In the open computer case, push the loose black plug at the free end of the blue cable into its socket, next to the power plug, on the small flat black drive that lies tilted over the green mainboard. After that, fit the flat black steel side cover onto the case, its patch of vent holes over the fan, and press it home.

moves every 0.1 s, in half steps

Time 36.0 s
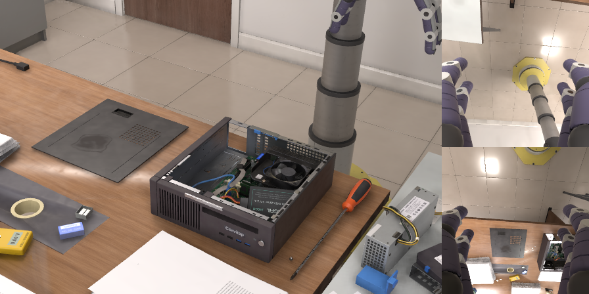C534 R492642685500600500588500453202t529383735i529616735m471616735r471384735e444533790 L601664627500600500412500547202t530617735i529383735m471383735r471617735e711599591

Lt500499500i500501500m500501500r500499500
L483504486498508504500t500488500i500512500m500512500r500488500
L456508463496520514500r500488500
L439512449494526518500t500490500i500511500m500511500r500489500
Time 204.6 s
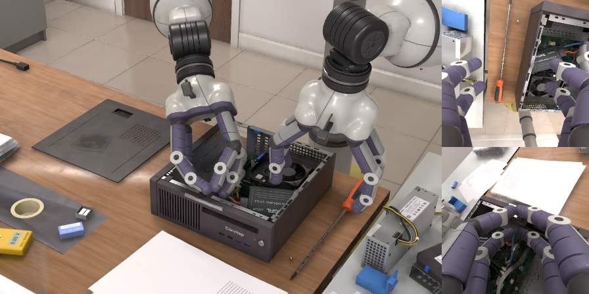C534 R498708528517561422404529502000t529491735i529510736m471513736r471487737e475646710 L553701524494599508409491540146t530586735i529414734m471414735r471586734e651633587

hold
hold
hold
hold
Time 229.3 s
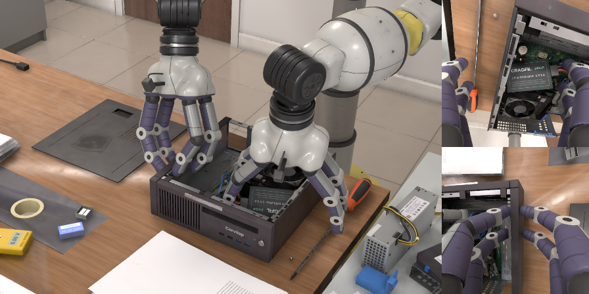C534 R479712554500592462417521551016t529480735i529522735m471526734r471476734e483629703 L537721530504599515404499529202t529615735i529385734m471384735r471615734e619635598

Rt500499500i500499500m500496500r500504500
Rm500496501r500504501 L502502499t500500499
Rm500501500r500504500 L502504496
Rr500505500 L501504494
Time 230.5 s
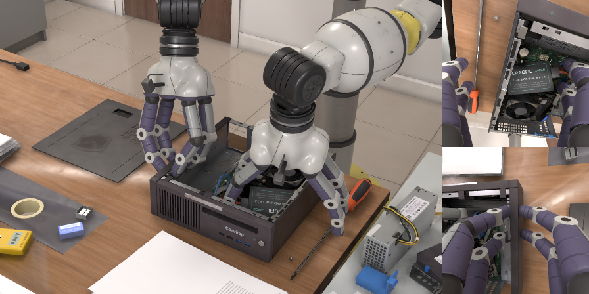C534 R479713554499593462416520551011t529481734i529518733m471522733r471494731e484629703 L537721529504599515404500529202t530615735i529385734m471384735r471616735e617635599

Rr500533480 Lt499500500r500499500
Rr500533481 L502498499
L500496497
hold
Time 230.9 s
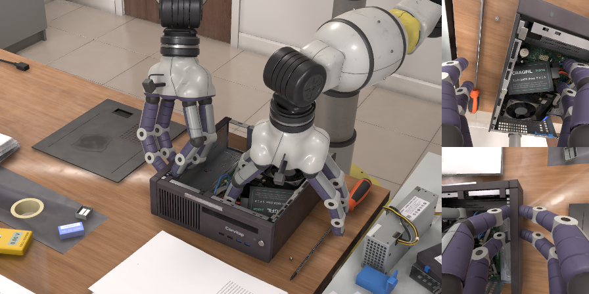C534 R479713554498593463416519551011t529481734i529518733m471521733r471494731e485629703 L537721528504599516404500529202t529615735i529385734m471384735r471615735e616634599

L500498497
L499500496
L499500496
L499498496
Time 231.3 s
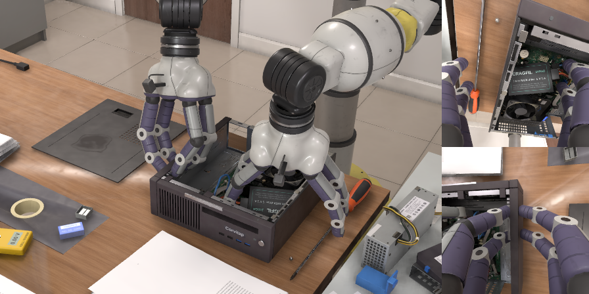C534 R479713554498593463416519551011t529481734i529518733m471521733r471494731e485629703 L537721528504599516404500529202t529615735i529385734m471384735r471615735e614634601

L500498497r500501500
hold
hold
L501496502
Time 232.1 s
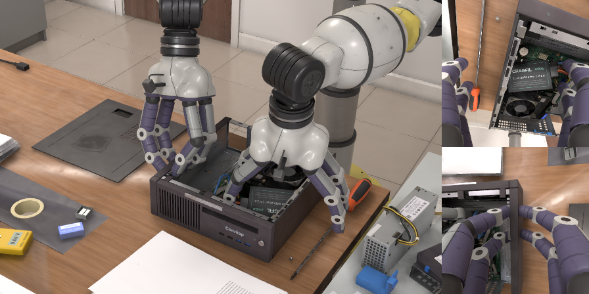C534 R479713554498593462416519551011t529481734i529518733m471521733r471494731e485629703 L537719529505599515404500529202t529615735i529385734m471384735r471616735e616634599

L502502509
hold
hold
hold
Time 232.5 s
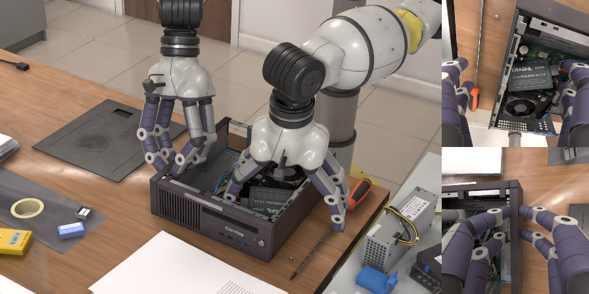C534 R479713554498593463416519551011t529481734i529518733m471521733r471494731e485629703 L537720529505599515404500529202t529615735i529385734m471384735r471616735e618635598

hold
L500502503
L498504504
hold
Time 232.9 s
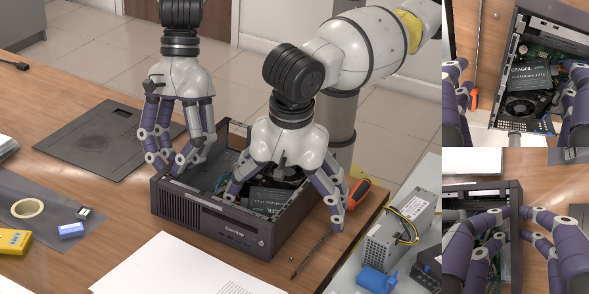C534 R479713554498593463416519551011t529481734i529518733m471521733r471494731e485629703 L537720530504599515404500529202t529615735i529385734m471384735r471616735e619635598

L498504501
Rt500529485r500531482 L500506500
L502506499
L500504497t501500500r500499500
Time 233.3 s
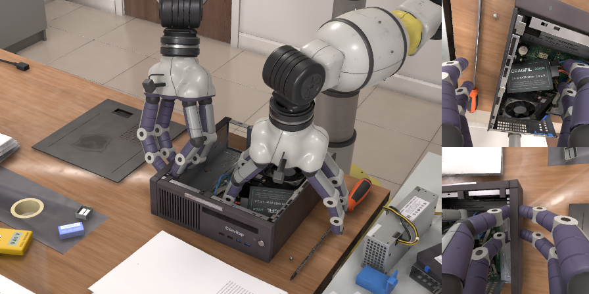C534 R479713554498593463416519551011t529481734i529518733m471521733r471494731e485629703 L537721530504599516404499529202t529616734i529385734m471384735r471616735e618635599

L501504494
L501502494
L502500496
hold
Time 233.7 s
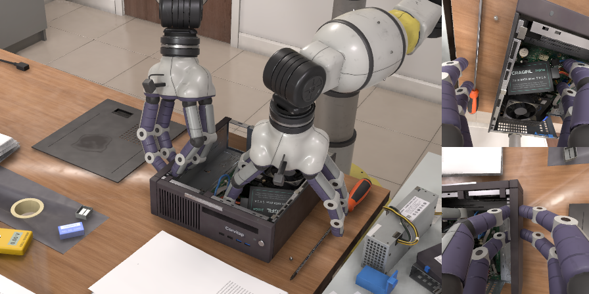C534 R479713554498593463416519551011t529481734i529518733m471521733r471494731e485629703 L537721529504599516404499529202t530616734i529385734m471384735r471615735e616635600

hold
L500500500
Rr500531483 Lt499500500
L500500500
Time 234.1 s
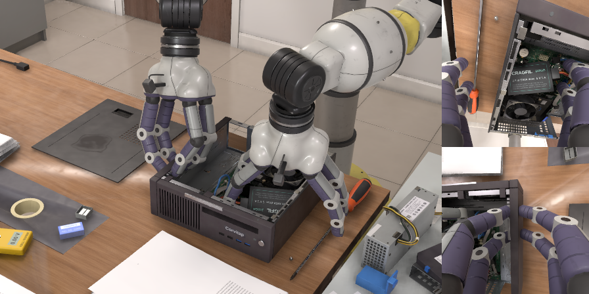C534 R479713554498593463416519551011t529481734i529518733m471521733r471494731e485629703 L537721529504599515404500529202t529616734i529385734m471384735r471615735e616635600

L503500500
hold
L504500502
L504500502r500500499
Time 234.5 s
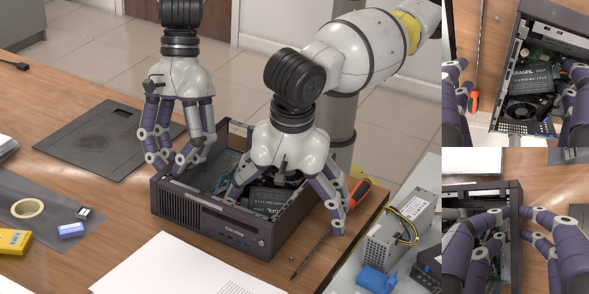C534 R479713554499593463416519551011t529481734i529518733m471521733r471494731e485629703 L537722529504599515404500529202t529616734i529385734m471384735r471615735e617635599

Lt501499500
L501500502
Ri500460479r500530484
Lt500498501
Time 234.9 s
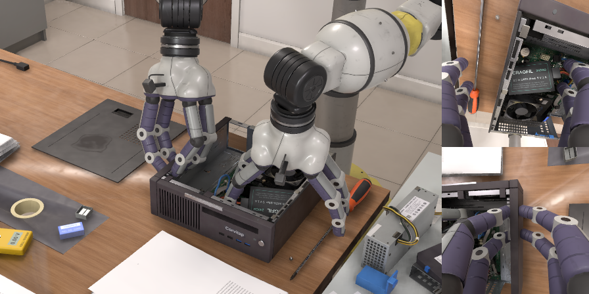C534 R479713554498593463416519551011t529481734i529518733m471521733r471494731e485629703 L537722529504599515404500529202t530616734i529385734m471384735r471615734e618635599

Lr500500501
hold
L500496500
L500494500
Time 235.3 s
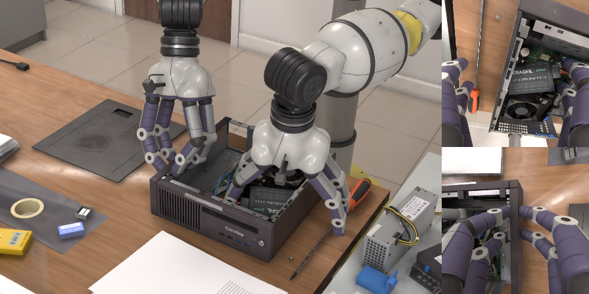C534 R479713554499593463416519551011t529481734i529518733m471521733r471494732e485629703 L537721529504599515404500529202t530616734i529385734m471384735r471616735e618635599

L500490500
L499490498t499498501
L497490497
L497492497
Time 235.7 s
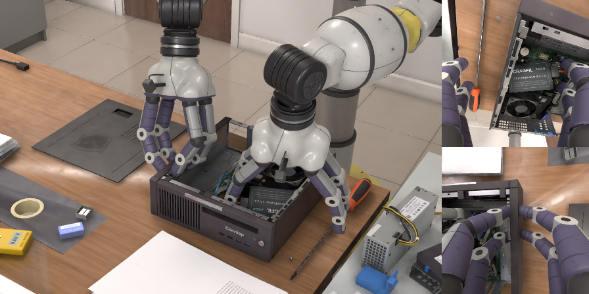C534 R479713554499593463416519551011t529481734i529518733m471521733r471494732e485629703 L537719528504599516404500529202t529614735i529385734m471384735r471615735e617634599

L499494498t500501500
hold
Lt500501499
hold
hold
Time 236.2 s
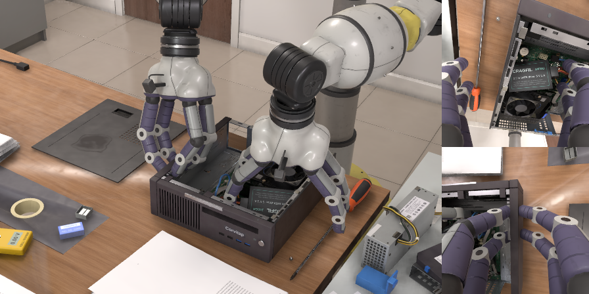C534 R479713554499593463416519551011t529481734i529518733m471521733r471494732e485629703 L537719528505599515404500529202t529615734i529385734m471384735r471615735e616633599

L502502499
Rt501530485r499529485 L503504497
L503504497
L503504497
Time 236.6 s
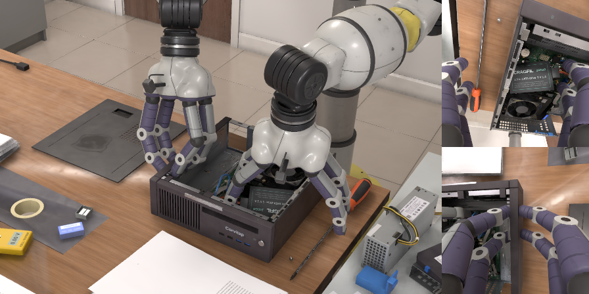C534 R479713554499593463416519551011t530482734i529518733m471521733r471494732e485629703 L537720528504599515404500529202t529615734i529385734m471384735r471615735e616633600

L503504497
L503506497
L503504500
L503504500
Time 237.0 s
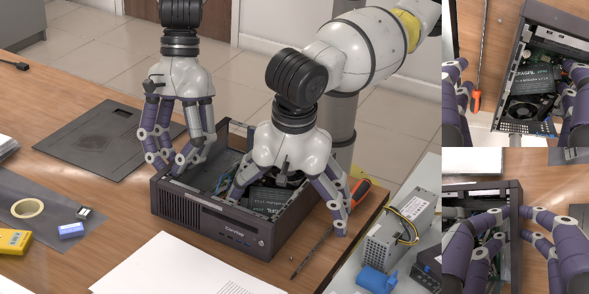C534 R479713554499593463416519551011t530482734i529518733m471521733r471494732e485629703 L538721527505599515404500529202t529615734i529385734m471384735r471615735e616634600

L504502499
L506502501
hold
L503500500
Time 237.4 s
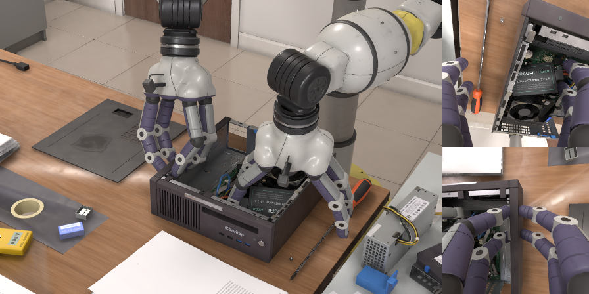C534 R479713554499593463416519551011t530482734i529518733m471521733r471494732e485629703 L539721527504599515404500529202t529615734i529385734m471384735r471615735e617635599

hold
Lt501500501
hold
L500498500
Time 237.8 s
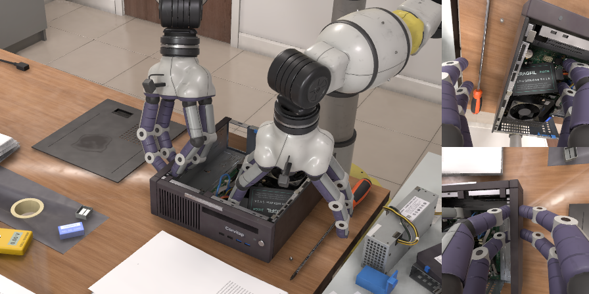C534 R479713554499593463416519551011t530482734i529518733m471521733r471494732e485629703 L539721527504599515404500529202t530616735i529385734m471384735r471615735e618635599

L499496498
L497496497t500499500
L497498497
Rt500530484 L497502497t500500499
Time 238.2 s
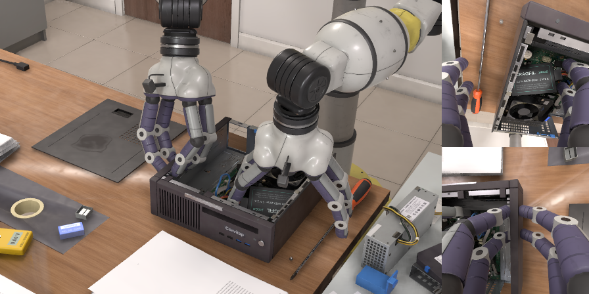C534 R479713554499593463416519551011t530482734i529518733m471521733r471494732e485629703 L538721527504599516404500529202t530615735i529385734m471384735r471615735e615634600

hold
L500502500
L501502502
Rr500528486 L503504503
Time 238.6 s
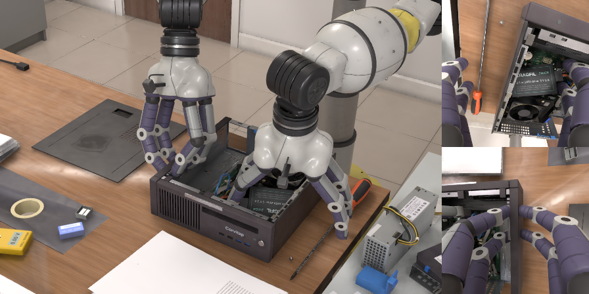C534 R479713554499593463416519551011t530482733i529518733m471521733r471494732e485629703 L538722526505599515404500529202t530615734i529385734m471384735r471615735e615634600

L504502505
hold
hold
hold
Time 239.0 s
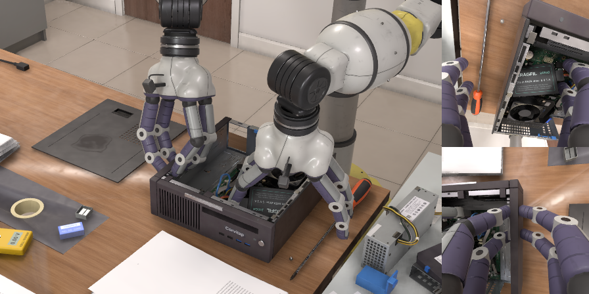C534 R479713554499593463416519551011t530482733i529518733m471521733r471494732e485629703 L539722527505599515404500529202t530615734i529385734m471384735r471615735e617635599

hold
hold
L501500502
L501502502
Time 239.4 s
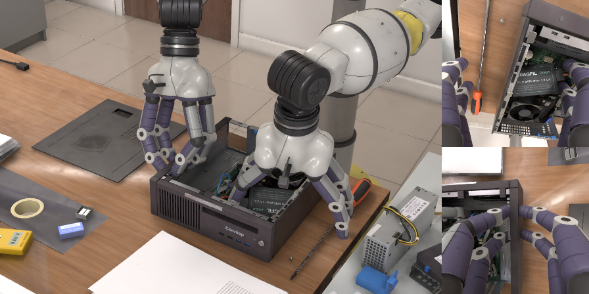C534 R479713554499593463416519551011t530482733i529518733m471521733r471494732e485628703 L539722527504599515404500529202t530615734i529385734m471384735r471615735e617635599

hold
L503502500
hold
Lt499500501
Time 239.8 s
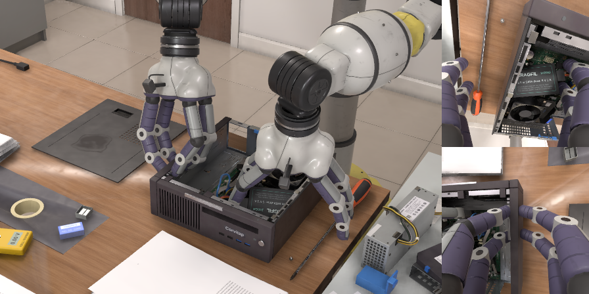C534 R479713554499593463416519551011t530482733i529518733m471521733r471494732e485629703 L539722527504599515404500529202t530616734i529385734m471384735r471615735e618635599

L501500502t499499501
hold
hold
Rt500524488i500469485m500471487r500521490 L497494500
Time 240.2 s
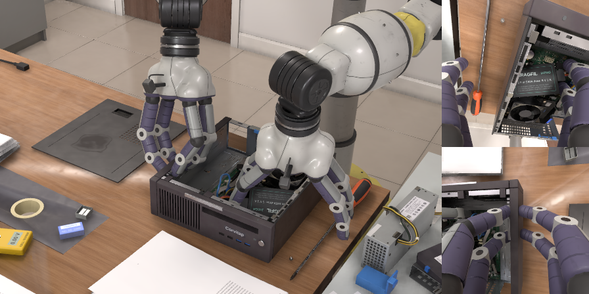C534 R479713554499593463416519551011t530482733i529518733m471521733r471494732e485629703 L539722527504599515404500529202t529616735i529385734m471384735r471615735e618635598

Rt500508497i500489496m500490497r500507497 L497486500
Rt500499500i500501500m500501500r500499500 L497476500t500499500
Rt500497500i500503500m500503500r500497500 L500470500
Rt500495500i500504500m500504500r500496500 L504464499
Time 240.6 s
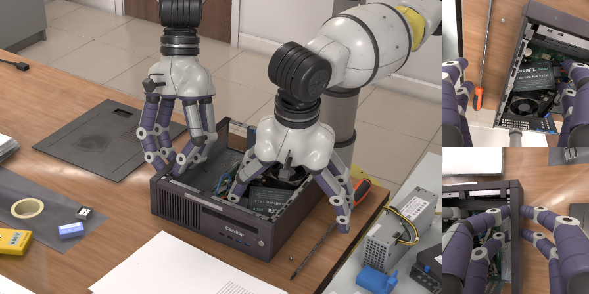C534 R479713554499593462416520551016t529479734i529521734m471524734r471492733e484628703 L539718527504599515404500529202t529615735i529385734m471384735r471615735e618633598

Rt500482500i500516500m500517500r500471501 L509460498t500501500
Rt500473501i500531500m500532500r500457501 L516458497
Rt500480500i500524500m500524500r500467501 L523462496
Rt500491500i500512500m500508500r500485500 L532466492
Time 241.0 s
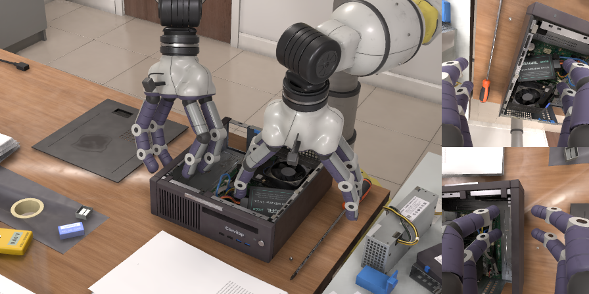C534 R479712554500592462416521551070t529453734i529548734m471552734r471453734e483629703 L543708526505599514404500529202t529616735i529385734m471384735r471615735e624630595

Ri500501500m500497500r500498500 L544468487
L551470483
R500496500 L554474481
R499480506 L563482476
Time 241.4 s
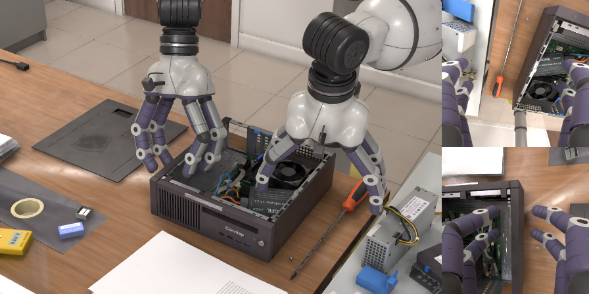C534 R479712554500592462417521551070t529452734i529548734m471549734r471452734e483629704 L554702522504599514404500529202t529616735i529385734m471384735r471615735e635628591

R501460510 L563488473
R507450505498498501500 L544494481
R516452497496494501500t500506500i500495500m500495500r500505500
R518464493491492502500t500512500i500489500m500489500r500511500
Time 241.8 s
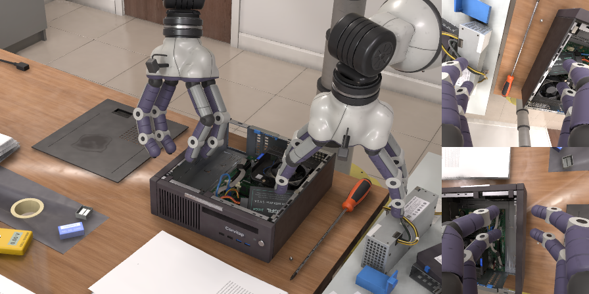C534 R481702554499591459415521548064t529456734i529545734m471546734r471455734e477625706 L562701519504599515404499529202t529616735i529385734m471384735r471615735e642628589

R519472489490490503500t500512500i500489500m500489500e473486515
R523478484487488506500t500512500i500489500m500489500r500511500
R529480476482486507500t500505500i500489500m500489500r500510500
R528492471478484508500t500505500i500496500r500508500
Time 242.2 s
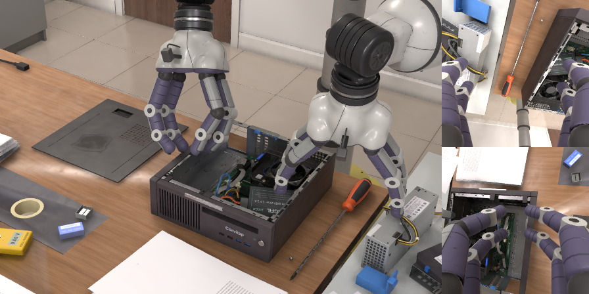C534 R486697549498586449410521538037t529469734i529531734m471531734r471469734e472623709 L562701519504599515404500529202t529616735i529385734m471384735r471615735e641628589

R527498467475480508500t500503500i500496500m500496500r500503500
R528502468474480509500t500503499i500496499m500498499r500502499
R530500467474480509500t500511496i500482495m500485495r500515495
R530502467472480510500t500504499i500495499m500495499r500505499e477524516
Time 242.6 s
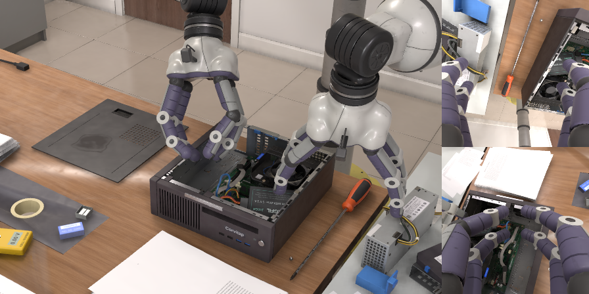C534 R493696541501575434404519520017t529478732i529520732m471521731r471479731e468627712 L561701519505599515404500529202t529616735i529385734m471384735r471615735e641628589

R527504467471480509500t500510497i500487495m500486496r500514496e479522512
R528504468472480507500t500494502i500508503m500508503r500493503
R527502470475480508500
R516502482484488506500t500492503i500510504m500510504r500490504
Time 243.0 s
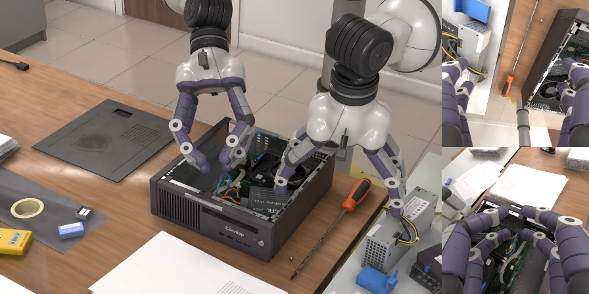C534 R499697534506563422401514504026t529473734i529525734m471526734r471475734e466632713 L561701519505599515404500529202t529616735i529385734m471384735r471615735e641628589

R505502493
hold
R497500500
R497502500t500505500i500495500m500494500r500505500
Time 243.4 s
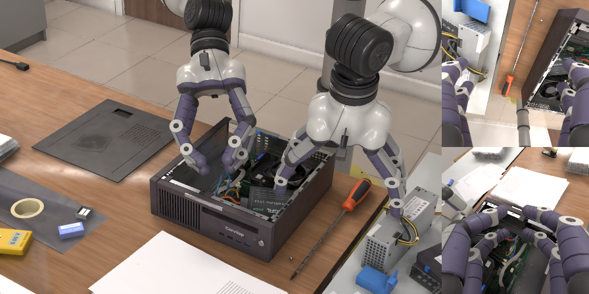C534 R499696534506561421401514503030t529472735i529527735m471528735r471473735e465633714 L561701519505599515404500529202t529616735i529385734m471384735r471615735e641628589

R503512500503510503500
R508524501504522505500t500505500i500495500m500494500r500505500
R512526498504524507500t500503499i500495498m500495498r500505498
R507524499504520507500t500511496i500484494m500483494r500517494
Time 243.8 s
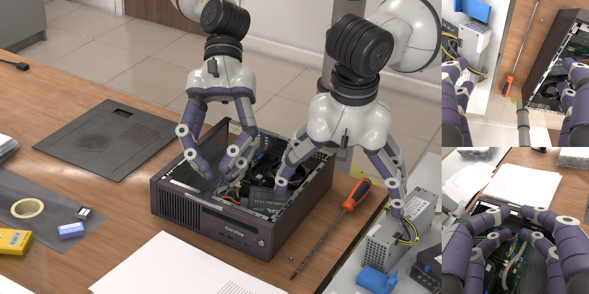C534 R500701534494563423402510516016t529479734i529520733m471520734r471480734e470633711 L562701519505599515404500529202t529616735i529385734m471384735r471615735e641628589

R504524499502518506500t500504499i500494498m500493498r500506498
R506526498502518506500t500508497i500488496m500487496r500512496
R503524497t500495503i500509504m500509504r500491504e528502484
R503520497501504502500i500509504
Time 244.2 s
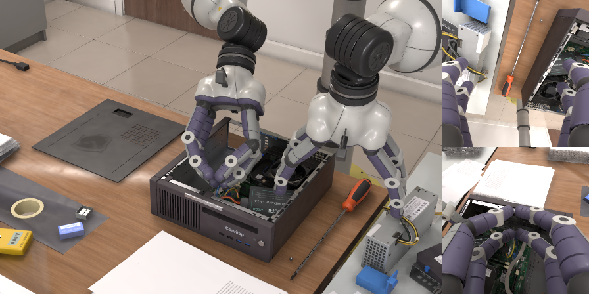C534 R500706533484564425404507526006t529483733i529515732m471514733r471485733e476635708 L562701519505599515404500529202t529616735i529385734m471384735r471615735e641628589

R499512498m500510503r500492503
Rm500506501
Rm500504501
hold
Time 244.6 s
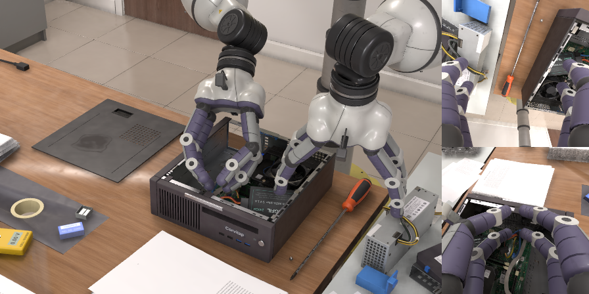C534 R500707533484564425404507526015t529480735i529520735m471522735r471480735e477635707 L562701519505599515404500529202t529616735i529385734m471384735r471615735e641628589

hold
R500496500m500501500
R498492501
R496490501m500500499
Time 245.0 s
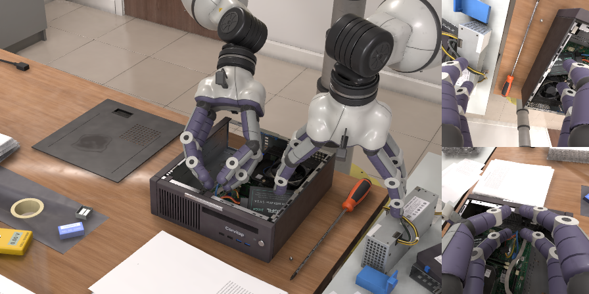C534 R500706533484564425404507526015t529479735i529520735m471523735r471480735e477635707 L561701519505599515404500529202t529616735i529385734m471384735r471615735e641628589

R496490501m500498500
R497494500m500498500
hold
hold
R500504500
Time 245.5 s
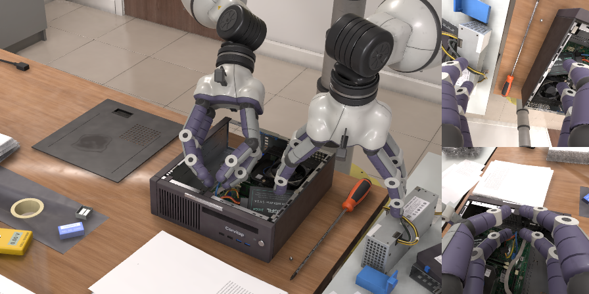C534 R499705533484564425404507526015t529479735i529520735m471521735r471480735e476634707 L561701519505599515404500529202t529616735i529385734m471384735r471615735e641628589

R500508500
R502510499
R502510499
hold
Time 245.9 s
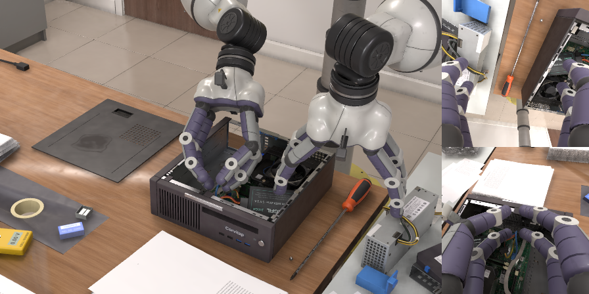C534 R499707533484564425404507526015t529479735i529520735m471521735r471480735e477635707 L561701519505599515404500529202t529616735i529385734m471384735r471615735e641628589

R500502500
hold
Rt500506500i500495500m500494500r500505500
hold
Rt500506500i500495500m500494500r500505500
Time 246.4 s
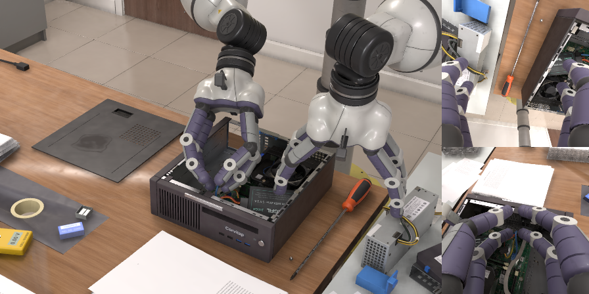C534 R499707533484564425404507526007t529484735i529517735m471517735r471483735e477636707 L561701519505599515404500529202t529616735i529385734m471384735r471615735e641628589

Rt500506500i500495500m500494500r500505500
Rt500506500i500495500m500494500r500505500
Rt500506500i500495500m500494500r500506500
Rt500506499i500494499m500493499r500507499
